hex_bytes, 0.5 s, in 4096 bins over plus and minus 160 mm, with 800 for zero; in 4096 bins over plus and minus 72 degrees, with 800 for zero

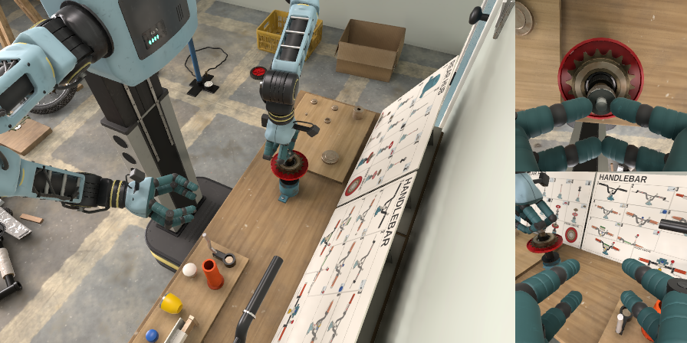R -197 694 448, 95 31 2, 2 0 -100, 39, tips 19 -28 131, 19 28 131, -19 28 131, -19 -28 131. L 14 751 624, 0 100 -1, -39 -1 -92, 13, tips 19 15 109, 19 -15 109, -19 -6 105, -19 7 105. Base. Camera 905, -5 80 60, 100 7 0

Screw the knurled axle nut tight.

800800800800800800A648008008008008008008008008008008008008757368027FF7FFE89FFF800800800800800800800800800800800800800800800
